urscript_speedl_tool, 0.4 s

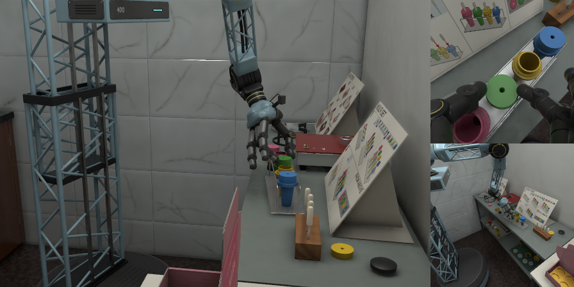R 202 411 1360, 38 77 -51, -78 -2 -62, 43, tips 0 -35 176, 30 97 176, 0 32 178, -30 98 175. Camera 527, 0 27 96, 100 0 0

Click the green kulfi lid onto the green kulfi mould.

speedl(in_tool([-0.011, 0.000, 0.014, 0.00, 0.00, 0.00]), a=5)
rq_move(211)
set_thumb([0.000, 0.037, -0.012])
set_index([0.000, -0.001, -0.002])
set_middle([0.000, -0.053, -0.020])
set_ring([0.000, -0.001, -0.002])
